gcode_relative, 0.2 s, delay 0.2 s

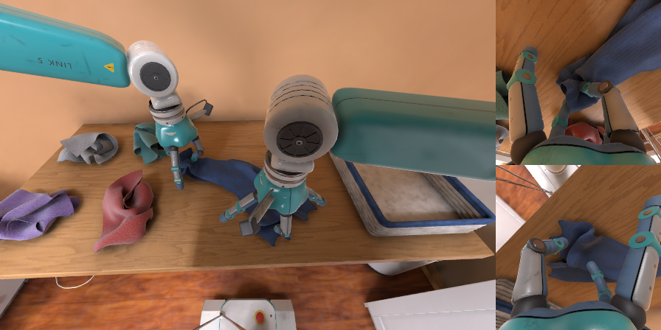R 317 -51 35, 1 1 -100, 98 17 1, 44, tips 0 -29 123, 96 0 108, 0 29 123, -96 0 108. L 459 151 32, 1 -1 -100, 1 -100 1, 2, tips 0 10 122, 75 0 122, 0 -6 123, -75 0 122. Base. Head 0 48. Camera 155 0 354, 67 0 -74, 0 -100 0

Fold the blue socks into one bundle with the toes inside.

T1 G91 G1 X1.0 Y0.0 Z-9.0 A0.0 B-0.4 C0.0 S44.5
T2 G91 G1 X0.0 Y0.0 Z0.0 A0.0 B0.0 C0.0 S0.0
